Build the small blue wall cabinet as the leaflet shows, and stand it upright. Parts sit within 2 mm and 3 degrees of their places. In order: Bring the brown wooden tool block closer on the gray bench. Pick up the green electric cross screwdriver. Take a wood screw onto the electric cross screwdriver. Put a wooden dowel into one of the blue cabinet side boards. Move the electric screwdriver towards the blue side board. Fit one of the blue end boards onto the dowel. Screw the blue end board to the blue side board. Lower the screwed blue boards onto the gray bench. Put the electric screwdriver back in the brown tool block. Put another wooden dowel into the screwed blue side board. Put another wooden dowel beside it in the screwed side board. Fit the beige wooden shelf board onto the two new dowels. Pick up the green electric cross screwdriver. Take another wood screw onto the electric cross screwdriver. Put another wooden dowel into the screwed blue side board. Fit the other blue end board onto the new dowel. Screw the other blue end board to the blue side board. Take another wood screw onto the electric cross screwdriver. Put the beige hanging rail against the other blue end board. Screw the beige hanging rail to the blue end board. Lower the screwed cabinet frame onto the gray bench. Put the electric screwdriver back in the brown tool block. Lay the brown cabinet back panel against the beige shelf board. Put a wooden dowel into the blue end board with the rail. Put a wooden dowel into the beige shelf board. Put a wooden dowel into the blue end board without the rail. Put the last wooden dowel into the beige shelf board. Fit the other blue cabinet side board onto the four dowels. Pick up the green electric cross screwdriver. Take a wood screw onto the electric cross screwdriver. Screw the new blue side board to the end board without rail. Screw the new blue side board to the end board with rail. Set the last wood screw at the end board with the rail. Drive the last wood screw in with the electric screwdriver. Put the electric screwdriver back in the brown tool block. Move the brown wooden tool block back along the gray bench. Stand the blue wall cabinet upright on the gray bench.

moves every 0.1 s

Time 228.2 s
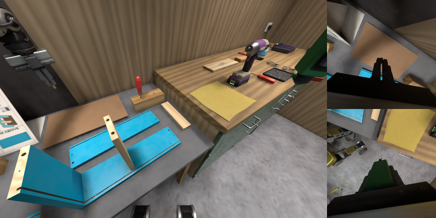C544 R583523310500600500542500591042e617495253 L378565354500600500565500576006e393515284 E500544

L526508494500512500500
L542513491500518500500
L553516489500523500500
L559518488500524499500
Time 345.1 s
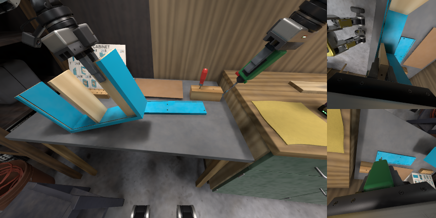C544 R572540338475594524412489454042e619522270 L456545327532595498506500600016e389513279 E500544

L533533498502501511500
L529531498502501510500
L524527498502501508500
L519523499502501507500
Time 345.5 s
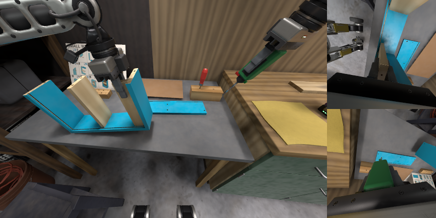C544 R572540338475594524412489454042e619522270 L468559326514599499506500600016e400512288 E500544

L516520499501501506500e519498513
L514520499501501505500e517498511
L513519499501501505500e516500510
L511516499501501504500e514503509
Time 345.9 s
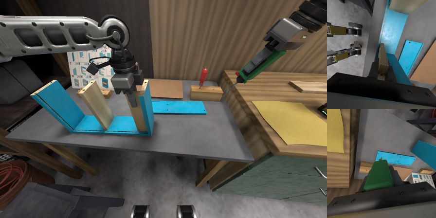C544 R572540338475594525412489454042e619522270 L474569326502600500506500600016e408512294 E500544

L508511500501501502500
L504504500
hold
hold
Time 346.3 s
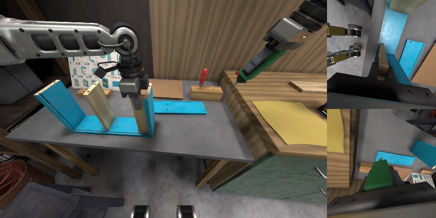C544 R572540338475594525412489454042e619522270 L476571326500600500507500600016e411512296 E500544

hold
hold
hold
hold
L500500500500500500500
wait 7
L500500500500500500540
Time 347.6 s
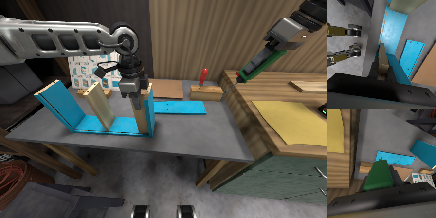C544 R572540338475594525412489454042e619522270 L476571326500600500506500600016e411512296 E500544

L500500500500500500540
L500500500500500500540
L500500500500500500540
L500500500500500500540
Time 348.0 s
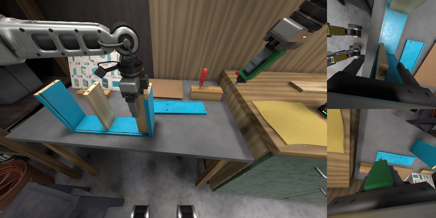C544 R572540338475594525412489454042e619522270 L476571326500600500506500600101e411512296 E500544

L500500499500500500518
hold
hold
L499498500
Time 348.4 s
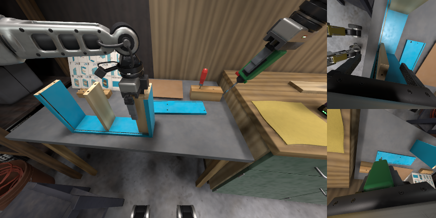C544 R572540338475594525412489454042e619522270 L476571326500600500506500600110e411512296 E500544

L500492500501501499500
L500483500
L500471499
L500461499
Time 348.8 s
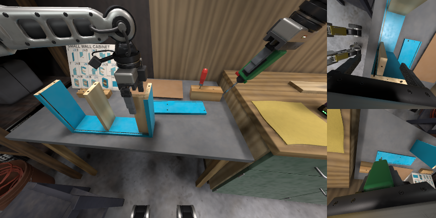C544 R572540338475594525412489454042e619522270 L476564326501600501507499600110e410509295 E500544

L501452499500504501500
L501447499500508501500
L501444499500513500500
L499441498500516500500e509475491
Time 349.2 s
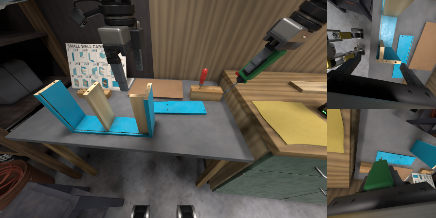C544 R572540338475594525412489454042e619522270 L477542326500600501518499598110e413501293 E500544

L495440496500519500500e509468485
L491441494500521500500e508462479
L485444492500524501500e505462473
L479447491501527501500e502465470
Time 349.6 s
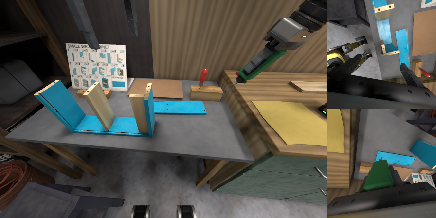C544 R572540338475594525412489454042e619522270 L473517323500600500548500588110e417486284 E500544

L473456488501530500500e496473470
L469467486500532500500e489481472
L467483486500532501500e482491477
L468497486500533501500e476499479
